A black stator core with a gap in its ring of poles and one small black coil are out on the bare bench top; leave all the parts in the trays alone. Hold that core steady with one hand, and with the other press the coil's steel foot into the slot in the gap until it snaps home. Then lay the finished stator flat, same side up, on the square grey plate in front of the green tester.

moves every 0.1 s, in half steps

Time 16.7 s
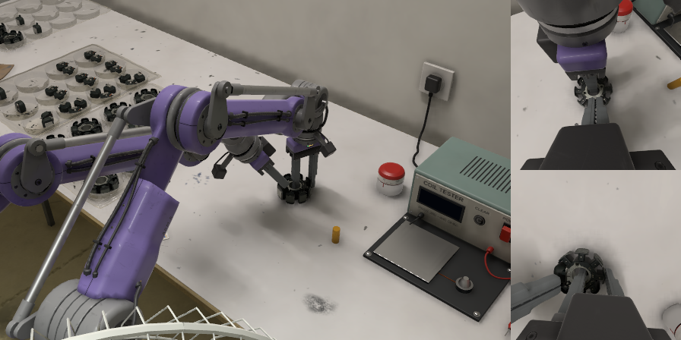C537 R525729529500600500589500546031e472627449 L514719521551582526545500411000e406643439

L503518503
L502520504
L503526503
L504532505
L504534505
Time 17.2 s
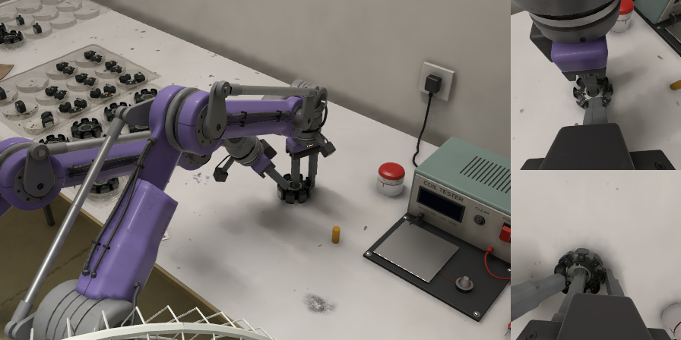C537 R525728529501600500589499546031e472627449 L514720522552581526545500411000e406645439

hold
L503520503
L498492501
L484468493497500503540
L462452481499500503540
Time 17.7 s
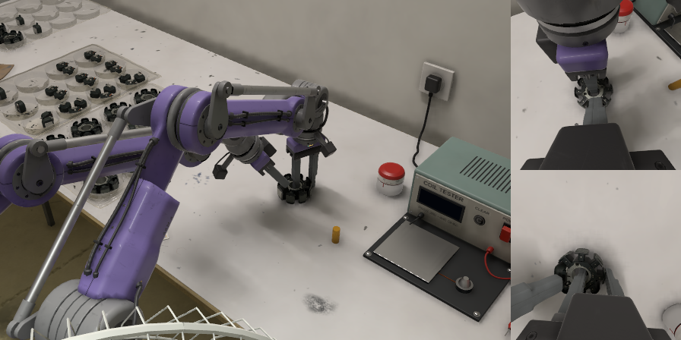C537 R525729529500600500589500546031e472627449 L513718521552582526545500411000e405642438

R500496500 L447450472500500500540
R500488500 L445452471500500500540
R500482500 L450456473500500500540
R500478500 L456462477500500500540
R499480498 L470474484500500500529
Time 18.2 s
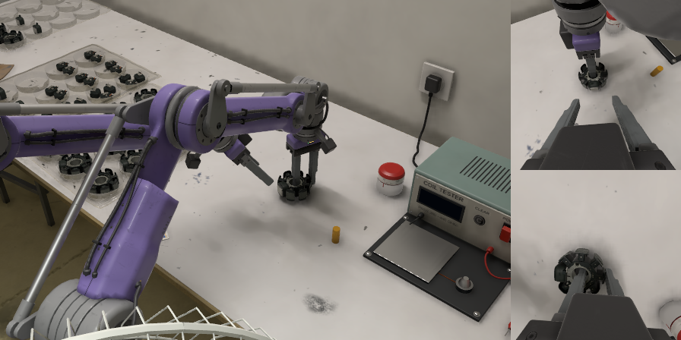C537 R525726529500600500589500546031e472626448 L500706514552581526545500411065e394622433

L486488493
R500498500 L497498499
hold
hold
R517476484
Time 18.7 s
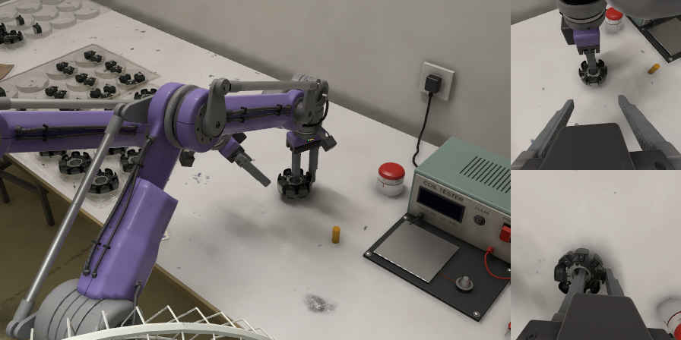C537 R525725529500600500589500546031e471625448 L498704513552582526545500411080e393620432

R538456467
R561458449
R574474437
R581488430
R582496427
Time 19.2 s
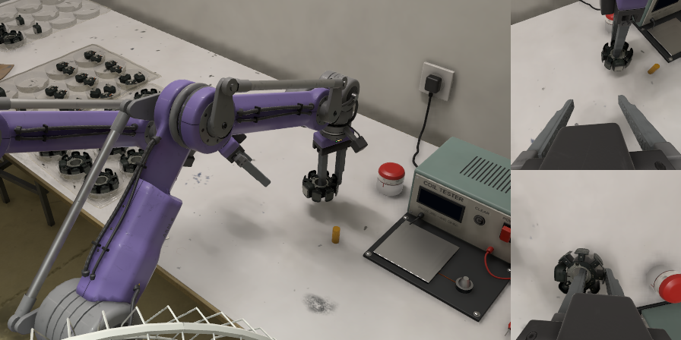C537 R541717515500600500589500546031e476621441 L498704513552582526545500411080e393620432

R584498426
R585500428
R585500428
R585500428
R584500426
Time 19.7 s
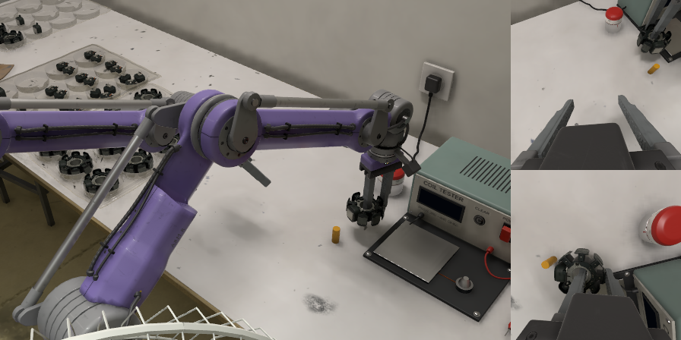C537 R563717495500600500589500546031e486623435 L498704513552582526545500411080e393620432

R581502430
R574506437
R564512445
R548522459
R532530472
